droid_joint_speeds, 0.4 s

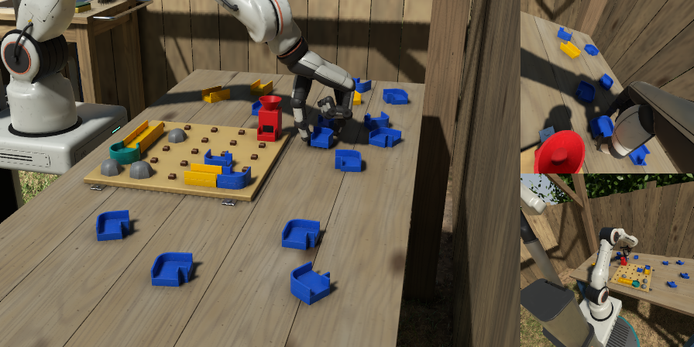R joints 6 28 93 31 44 -84, 723 40 34, 0 0 -100, 79 61 0, 30, tips 21 31 177, 22 102 178, 9 62 105, -14 57 94, -30 55 84. Torso joints 388. Base. Camera 971 -1284 545, -26 87 -42, 96 28 -1

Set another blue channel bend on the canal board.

[0.22, -0.19, -0.03, -0.18, 0.38, -0.19, 0.91, 0.003, 0.030, -0.005, 0.003, -0.029, -0.007, 0.000, -0.001, -0.020, 0.000, 0.001, -0.018, 0.002, 0.004, -0.015, 0.000, 0.000, 0.000, 0.000]
